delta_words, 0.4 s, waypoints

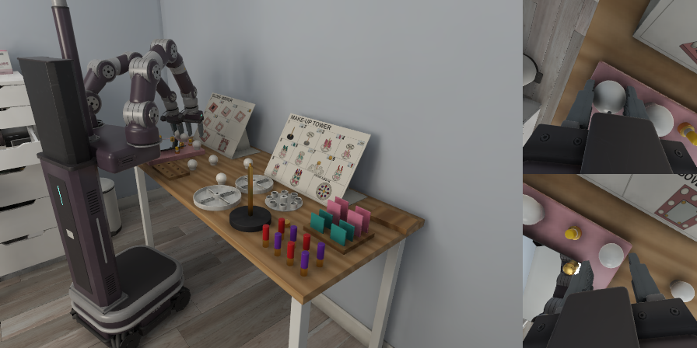R -333 489 1650, 5 98 19, 97 0 -26, 52. L -469 547 1844, 12 98 16, 81 -1 -58, 43. Base. Camera 600, 0 40 92, 100 -1 0

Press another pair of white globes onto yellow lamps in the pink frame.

R away 1 tipaway 0 L right 1 down 13 tipaway 0 close 10 B500500500
